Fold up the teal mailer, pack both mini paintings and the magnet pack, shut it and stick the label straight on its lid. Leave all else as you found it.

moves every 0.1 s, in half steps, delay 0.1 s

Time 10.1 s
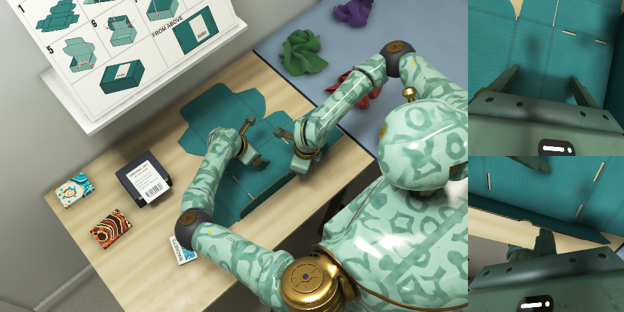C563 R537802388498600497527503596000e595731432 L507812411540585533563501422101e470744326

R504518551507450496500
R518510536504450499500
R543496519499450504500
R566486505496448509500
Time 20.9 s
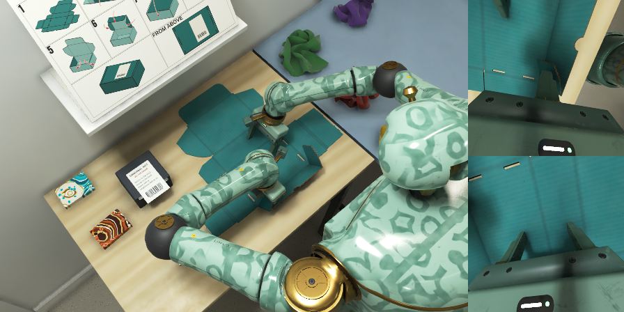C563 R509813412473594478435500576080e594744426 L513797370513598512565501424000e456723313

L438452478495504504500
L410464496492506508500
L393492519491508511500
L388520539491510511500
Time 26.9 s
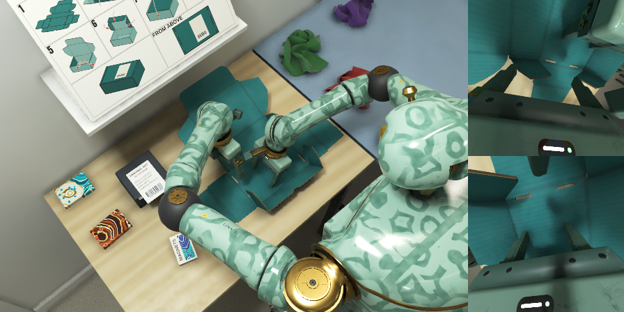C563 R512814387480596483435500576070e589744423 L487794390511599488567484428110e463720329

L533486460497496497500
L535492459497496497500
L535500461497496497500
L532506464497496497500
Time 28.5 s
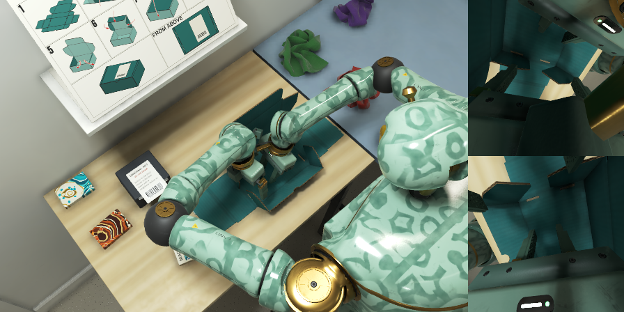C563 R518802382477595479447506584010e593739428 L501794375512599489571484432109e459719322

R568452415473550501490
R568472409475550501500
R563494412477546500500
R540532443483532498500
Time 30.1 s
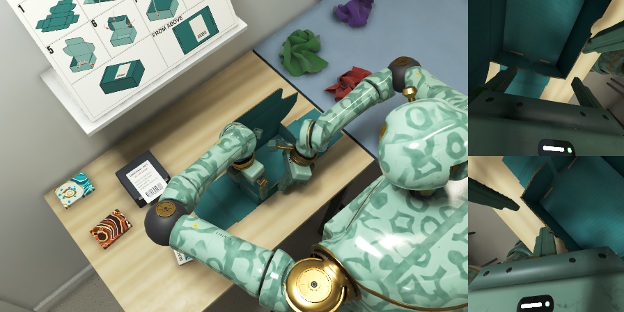C563 R524801373466589471486526596000e603743429 L501795375511599490572486432110e459719321

R502500501 L499540496524504527488
R524492498 L498536501520504521500
R547484498502496499500 L495526504508502508500
R569474518509486495500
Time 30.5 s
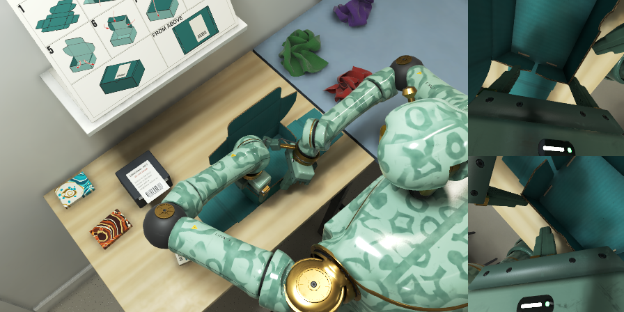C563 R527800372466589471486525596000e604743430 L500798375495600506571507430097e458719320

R583466546516476491500
R586468572518470489500
R583474589519466486500
R573486600519466485500
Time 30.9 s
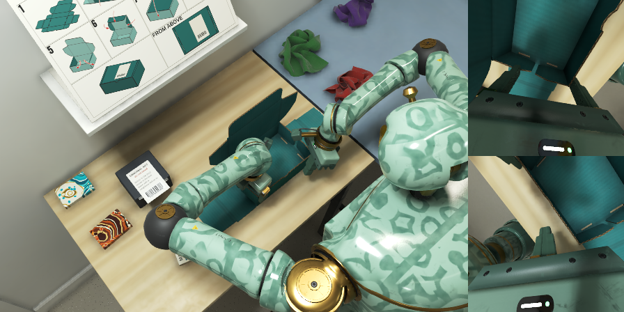C563 R547792386477595478468514594000e621730437 L500798375494600507571510430097e458720320

R564500607519468485500
R558512615519470486500
R553522616517470487500
R547532618517470487500
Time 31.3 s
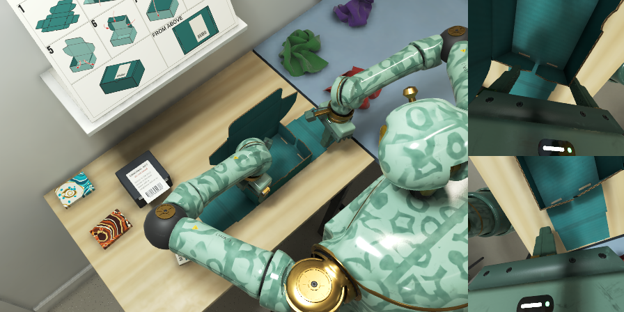C563 R559794410489599487448506585000e633724437 L500798375493600507571510430097e458720320

R542538617517470487500
R542544615517470487500
R538550608517470487500
R525560582514476490500
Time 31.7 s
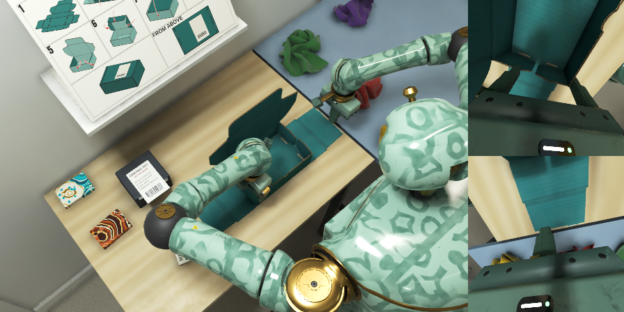C563 R568803434499600498431501572000e637725436 L500798375493600507571510430097e458720320

R510566551511484493500
R500552523
R495530504
R487514491
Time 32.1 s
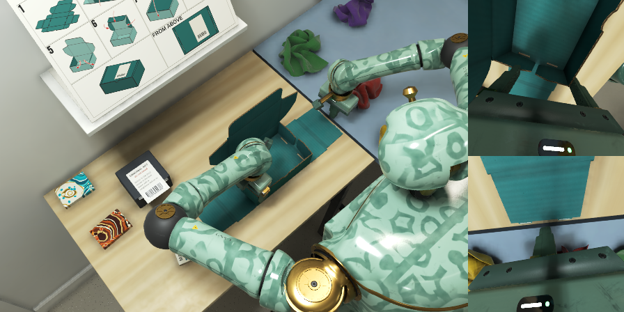C563 R569814440502600502426500567000e634730436 L500798375493600507571510430097e458720320

R482506488
R483506490
R488508493
R488506493
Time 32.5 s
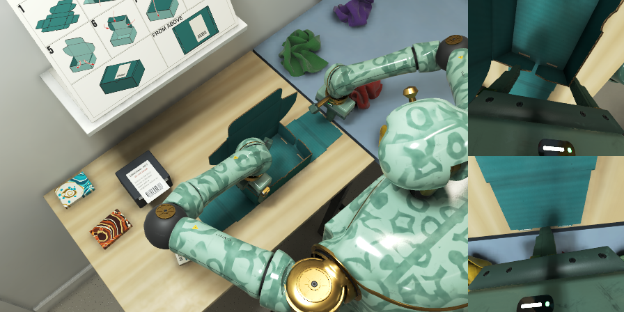C563 R567815439503600503426500567000e632731436 L500798375493599507571510430098e458720320

R490504492
hold
hold
R489502497518498522500
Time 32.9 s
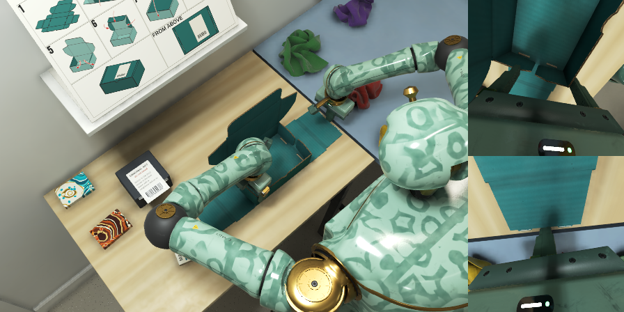C563 R567815438503600504426500567000e631731436 L500799375493599507571510431098e458720320

R485496500536502540500
R490494494527530532500 L502516499
R494492491507556519500
R491480490494550514500
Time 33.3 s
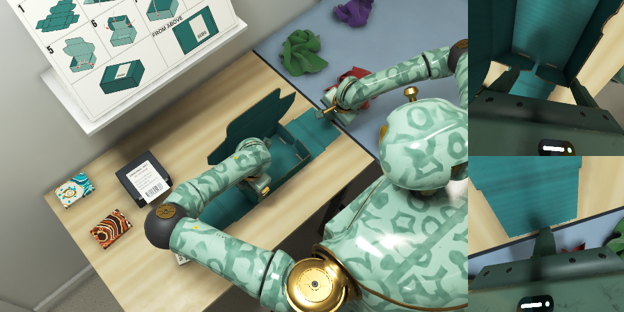C563 R566814438487596523444474578000e639733434 L499799375493599507572510431098e458720320

R489468489487528514500
R484462486484520517500
R478464481480520518500
R470470475471518516500
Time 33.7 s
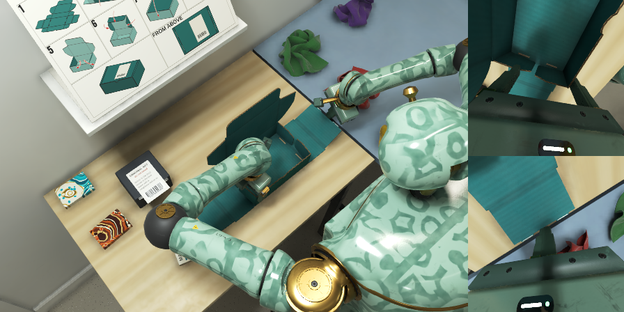C563 R564806436482597517462477590000e643730434 L499799375492599507572511431098e458720320

R463476471462514512500
R452486478445516511500 L504514499
R444498484435520512500 L504512499
R454512490444528515500 L502512499
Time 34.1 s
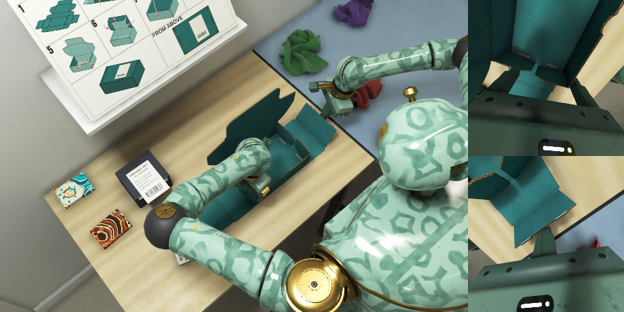C563 R557803432476597489473504596000e641729434 L499799375493599508572511431098e459720320

R474532487459532515500
R488546487471536508500
R492544488481538497500
R490512486486540487500
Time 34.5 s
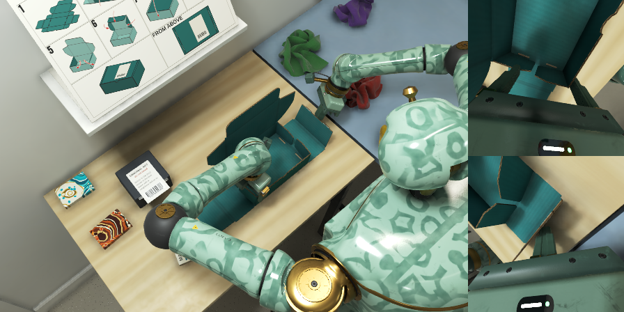C563 R552811430464589470500532595000e639736433 L499798375493599507572510431098e458720320

R487476483489540482500
R482458478492542479500
R479456475496544476515 L501514498495502495500
R474458474502546483500e479468514
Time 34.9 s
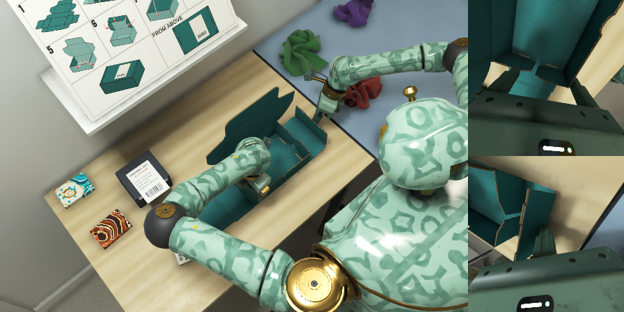C563 R550804426470592475534535587000e636731435 L499798376492599508571511431099e458720320

R473464476505550495534 L503514497
R471472479502550508500
R470478481498544517512
R469486484497540526500
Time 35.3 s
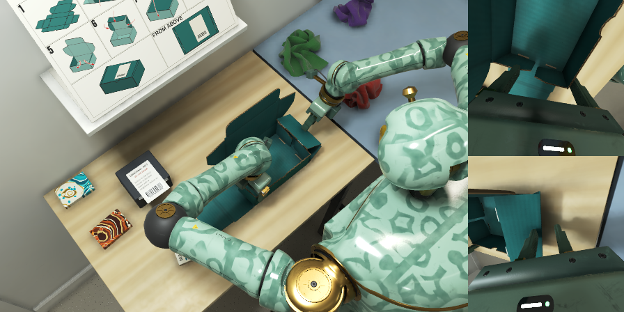C563 R544797421460591488561536571045e636729436 L500798376493599507571510430098e459720321

R467492484496534530503
R464494483496528530500
R464494481497520526500
R474496487498510515500
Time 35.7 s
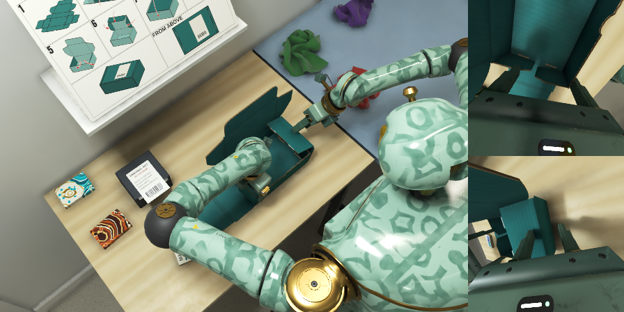C563 R537795417441581495565551556048e639734434 L500798376493599507571510431098e459720321

hold
hold
hold
R479502493503500503497
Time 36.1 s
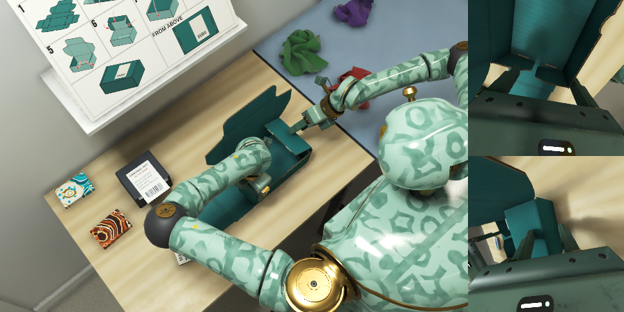C563 R536795417439579495565553555048e639735433 L500798376493599507571510431098e459720321

R461504486507500502489
R463508485512500497500
R474510488518502489496
R485510490521502484500
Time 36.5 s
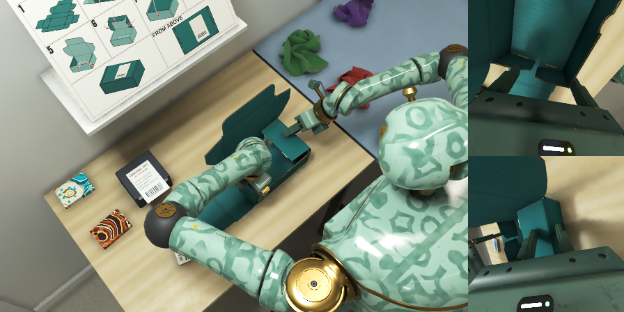C563 R530796414441580502566547559034e631738433 L500798376493599507571510430098e459720321

R490514494522502482500
R493520498523502479500
R491526498525502477508
R489534499527502476500
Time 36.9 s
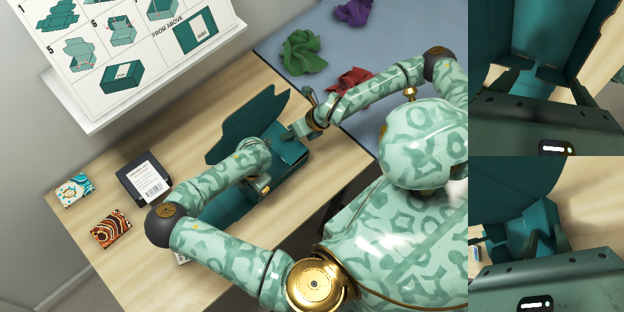C563 R529798413453587518572526564034e620740433 L500798376493599507571510430098e459720321

R487540499527502478500
R495538505524500481494e447512488
R500534508517500485490
R503530512509500489482
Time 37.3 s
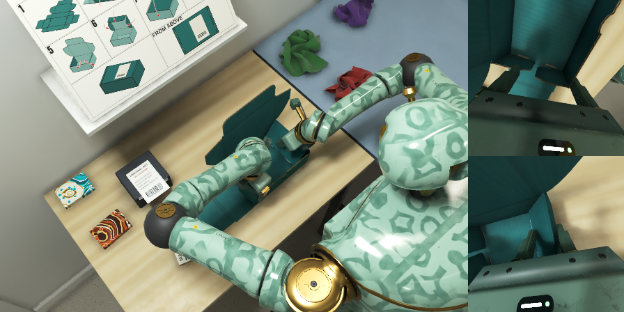C563 R528805414465588532575506566033e610742431 L500798376493599508571510430098e459720321

R505526509506500492490 L501514498495500495494
R508520508508500498490 L501510498
R511512509511500503490 L501506496
R508504508510502506490
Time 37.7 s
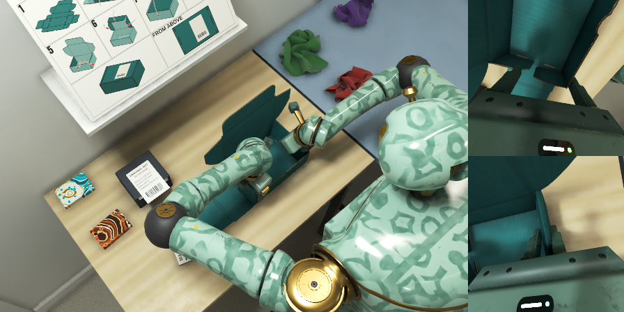C563 R529808416466586538575500567017e609744430 L500799375493600507571510430092e459720321

R506500507508502506492
R506506507505500505493
R504514505
R504526505
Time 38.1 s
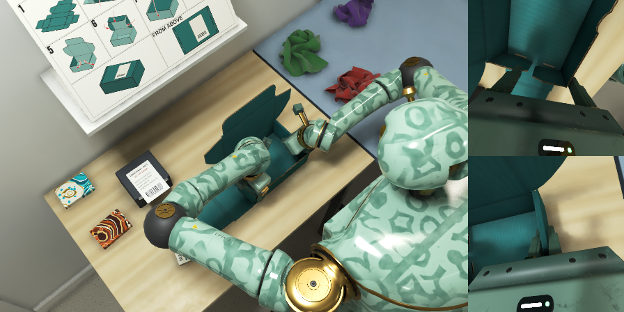C563 R530808416463584540574501567010e611745430 L500799375494600506571508430093e459720320

R504538505501502498500
R503542503
R503538503
R503540503
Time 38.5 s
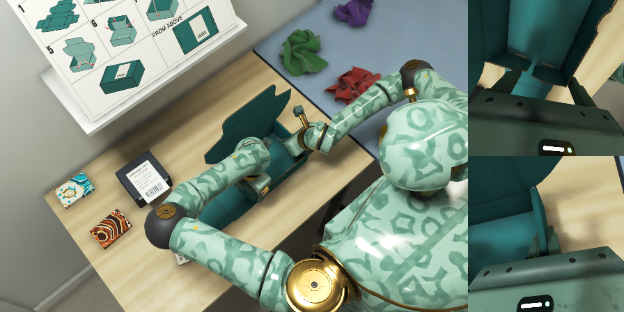C563 R530810416463583542575500566009e611746429 L500799375494600506571508430093e459720321

R503540503
hold
R503538503
hold
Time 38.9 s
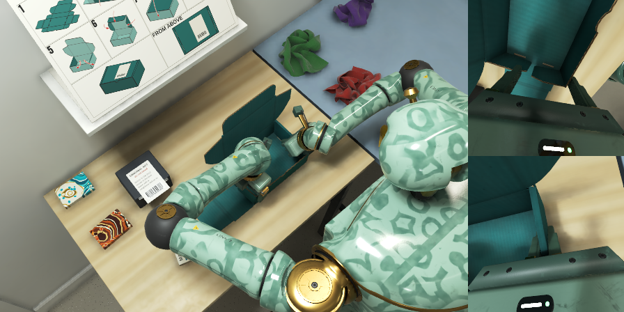C563 R530811416464584541575500566009e611747429 L500799375494600506571508430093e459720321

hold
hold
hold
R501534504
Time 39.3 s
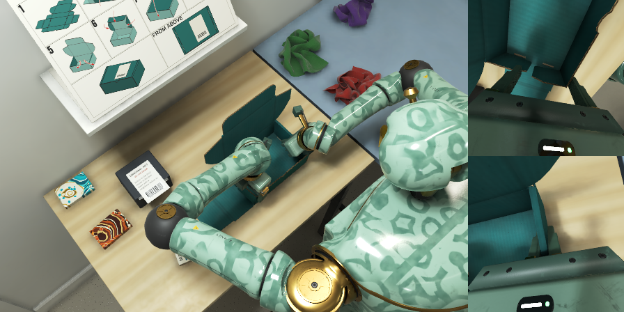C563 R530811416464584540575500566009e611746429 L500799375494600506571508430093e459720321

R501534504502500499504
hold
hold
hold
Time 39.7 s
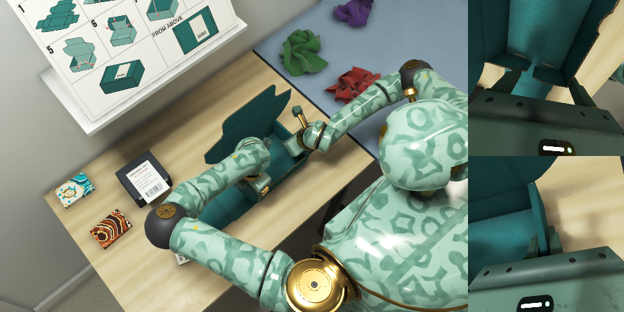C563 R530811416465585538575501567013e611746429 L500799375494600506571508430093e459720321

hold
R500528508507502504500
hold
hold
R500514508e497506497
